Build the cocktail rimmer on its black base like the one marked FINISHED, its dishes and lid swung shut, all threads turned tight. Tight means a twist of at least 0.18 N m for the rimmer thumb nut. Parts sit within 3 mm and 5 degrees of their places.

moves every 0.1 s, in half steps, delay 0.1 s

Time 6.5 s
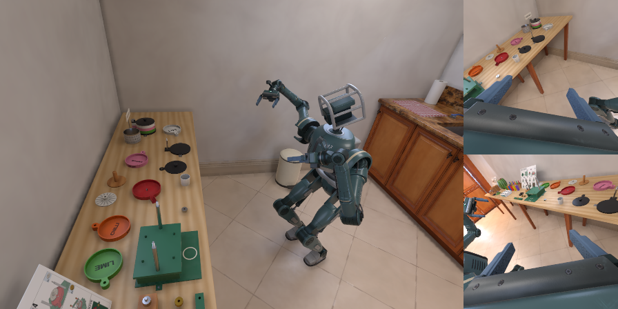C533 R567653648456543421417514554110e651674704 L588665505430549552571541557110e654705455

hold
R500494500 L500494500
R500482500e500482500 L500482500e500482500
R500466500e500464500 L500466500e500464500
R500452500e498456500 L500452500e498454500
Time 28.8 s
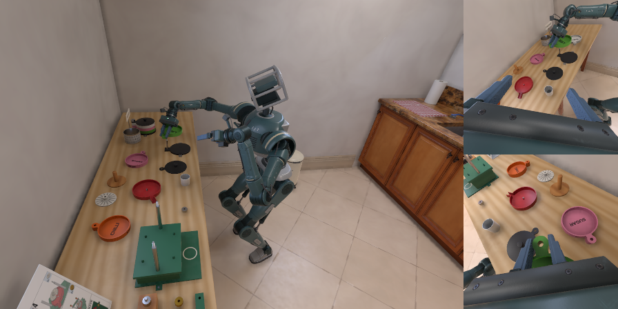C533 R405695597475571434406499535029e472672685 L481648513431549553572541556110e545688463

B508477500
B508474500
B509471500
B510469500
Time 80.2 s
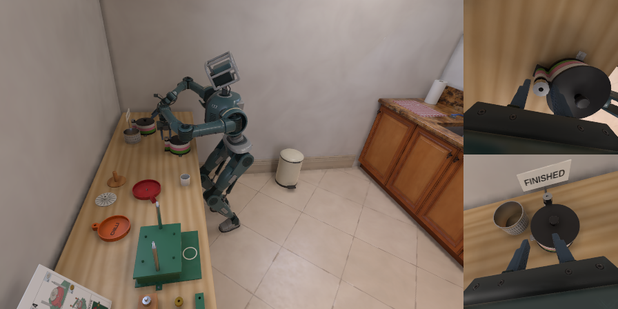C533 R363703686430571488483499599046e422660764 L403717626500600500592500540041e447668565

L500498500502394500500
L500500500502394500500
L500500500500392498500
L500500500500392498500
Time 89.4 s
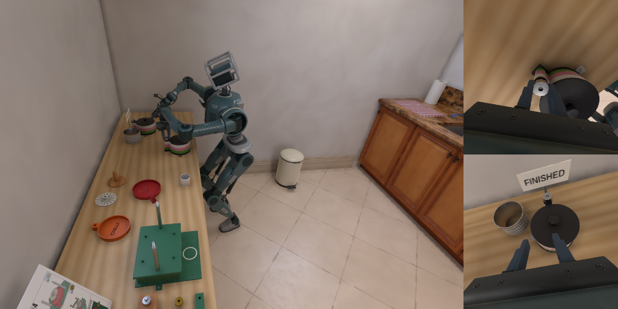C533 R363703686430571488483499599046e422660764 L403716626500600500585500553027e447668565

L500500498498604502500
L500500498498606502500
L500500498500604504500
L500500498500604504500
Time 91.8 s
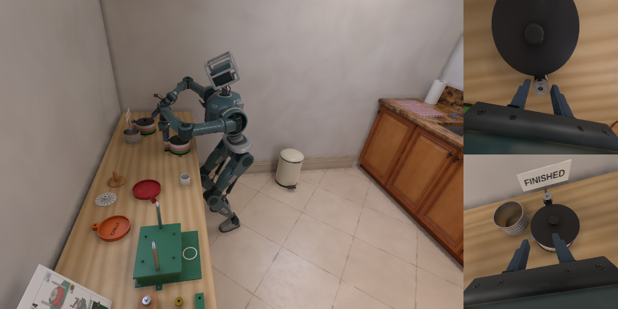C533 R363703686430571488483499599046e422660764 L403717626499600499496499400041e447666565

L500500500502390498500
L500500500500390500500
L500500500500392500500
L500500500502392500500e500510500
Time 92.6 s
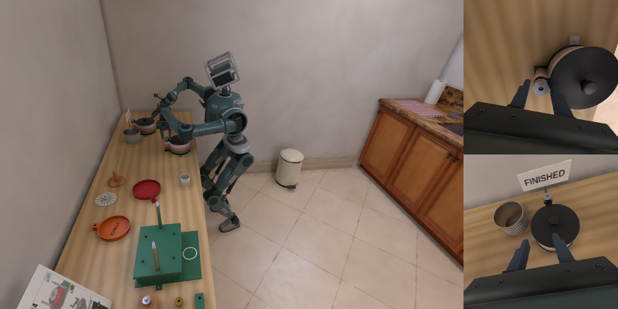C533 R363703686430571488483499599046e422660764 L403717626500600500600500503041e447668565

L500500500500390500500
L500500500502390500500
L500500500502390500500
L500500500500392498500
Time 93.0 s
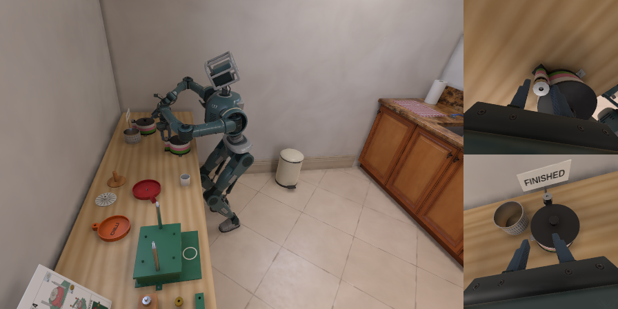C533 R363703686430571488483499599046e422660764 L403717626499600500566500575041e447668565

L500500500500396498460
L500500500500422500500
L500500500500458500500
L500500500500502500500
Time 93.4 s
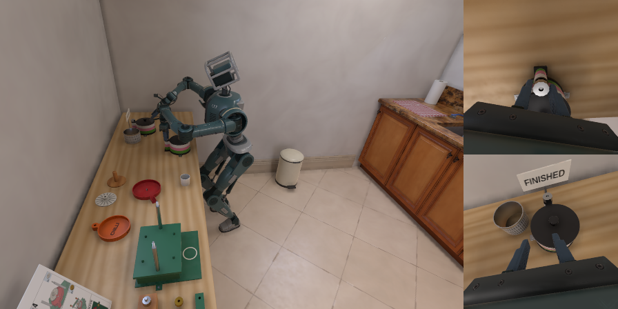C533 R363703686430571488483499599046e422660764 L403717626500600500507500600029e447669565

L500500500500540500500
L500500500500570500500
L500500498500586500500
L500500498500592502500
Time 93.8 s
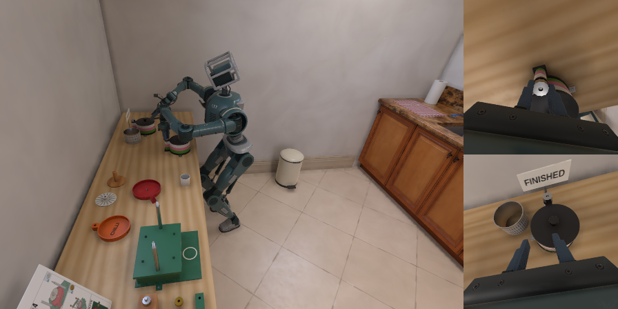C533 R363703686430571488483499599046e422660764 L403717626500600500540500591027e447669565

L500500498500592502500
L500500498498594502500
L500500498498594502500
L500500498498594502500
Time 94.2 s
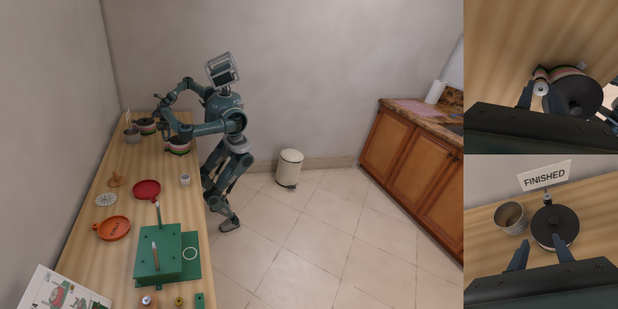C533 R363703686430571488483499599046e422660764 L403717626500600500586500552027e447668565

L500500498498594502500
L500500498498594502500
L500500498498592502500
L500500498498592502500
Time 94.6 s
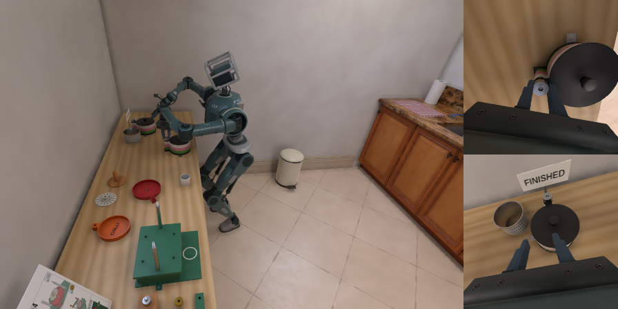C533 R363703686430571488483499599046e422660764 L403717626500600500597500476027e447667565

L498500498500592502500
L498500498500578502500
L498500498500560502500
L498500498500534502500
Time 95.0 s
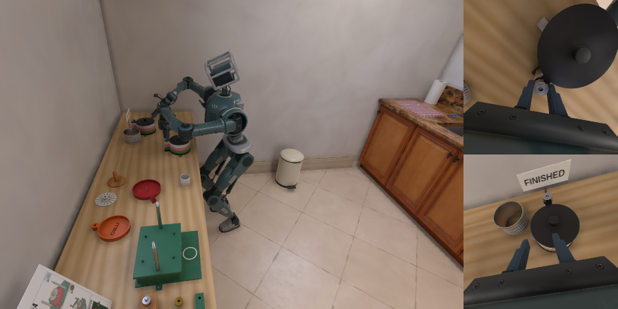C533 R363703686430571488483499599046e422660764 L403717626501600500569499428027e447667565

hold
hold
L498500498500546504500
L498500498500586504500
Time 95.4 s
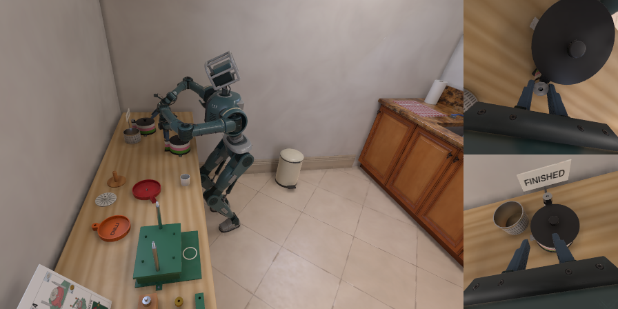C533 R363703686430571488483499599046e422660764 L403717626501600500554499416027e447667565

L498500498500564502500
L498500500500524502500
hold
hold
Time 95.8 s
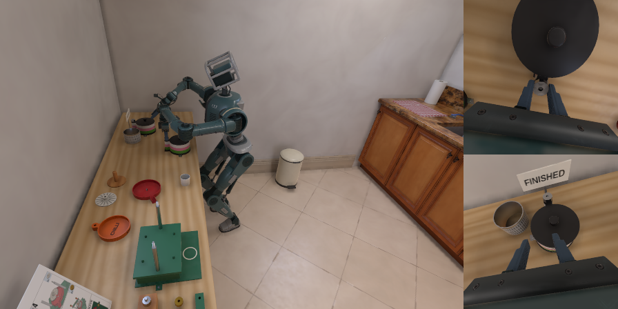C533 R363703686430571488483499599046e422660764 L403717626500600500520500402027e447666565

L500500500500502500521
hold
hold
L500500500
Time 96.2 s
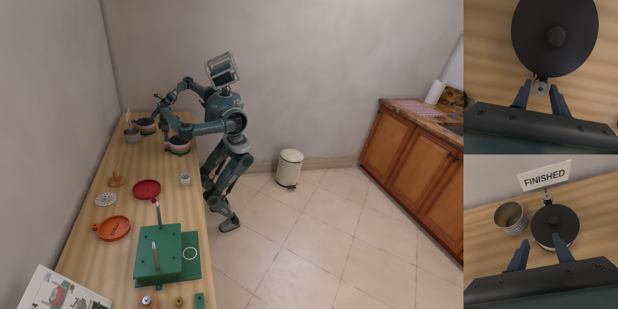C533 R363703686430571488483499599046e422660764 L403717626500600500520500402041e447666565

hold
hold
L500492500500500500522
L500478500
L502456500
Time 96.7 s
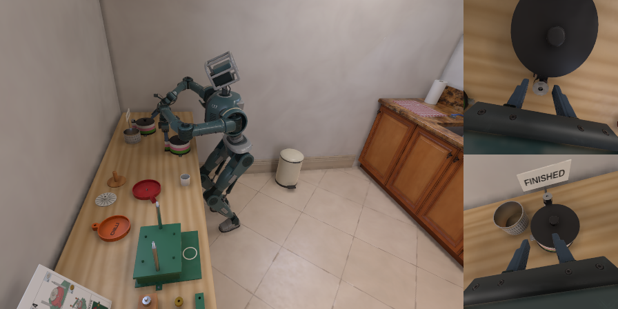C533 R363703686430571488483499599046e422660764 L403716626500600500519500402050e447666565

L508434498
L518420495
L530418493e510450490
L532434493500502500500e515448484
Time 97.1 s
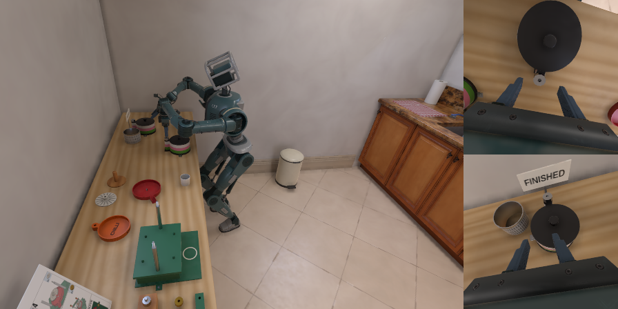C533 R363703686430571488483499599046e422660764 L405703626500600500519500402070e447659564

L524456493e514458488
L514476498e506480496
L506488498
hold
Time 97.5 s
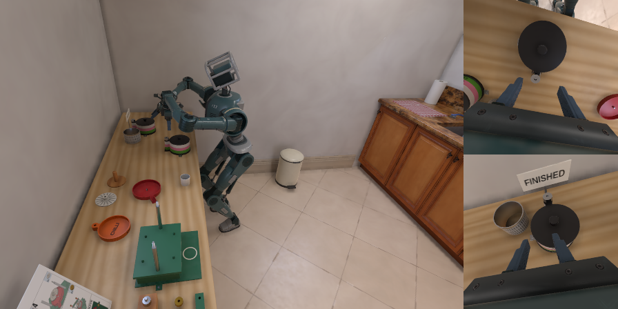C533 R363703686430571488483499599046e422660764 L410692624500600500519500402070e450651561

L500498500
hold
hold
hold
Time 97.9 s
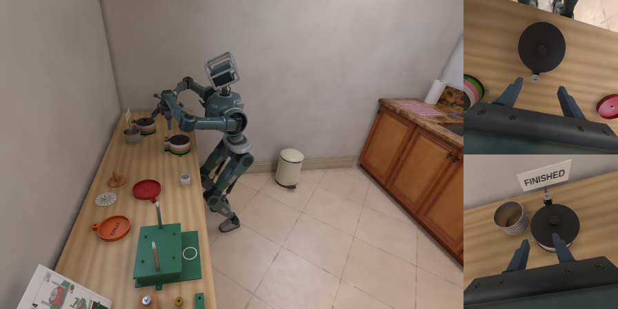C533 R363703686430571488483499599046e422660764 L411692624500600500519500402070e450651561

hold
hold
hold
hold
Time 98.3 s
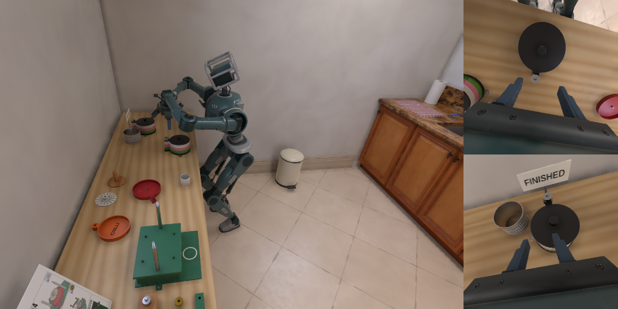C533 R363703686430571488483499599046e422660764 L411692624500600500519500402070e450651561

hold
hold
hold
hold
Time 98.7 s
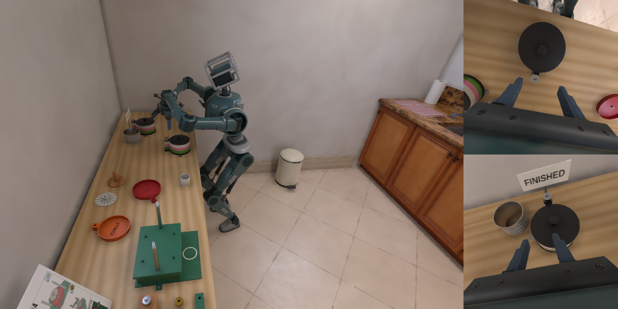C533 R363703686430571488483499599046e422660764 L411692624500600500519500402070e450651561

done
